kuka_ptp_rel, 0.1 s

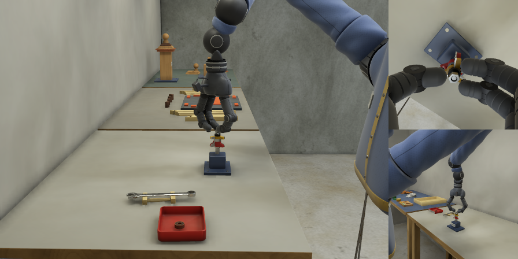R joints 134 25 -121 127 -60 26 -127, 584 -66 122, 0 -1 -100, 70 -71 0, 15, tips 0 -19 158, 15 18 160, -15 18 160. Torso joints 563. Base. Camera 447 1229 440, 15 -96 -23, -99 -15 -1

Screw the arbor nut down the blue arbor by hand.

PTP_REL {A1 0.42, A2 -0.22, A3 -0.48, A4 0.19, A5 0.63, A6 0.01, A7 -9.50}
GRIP(15.4)
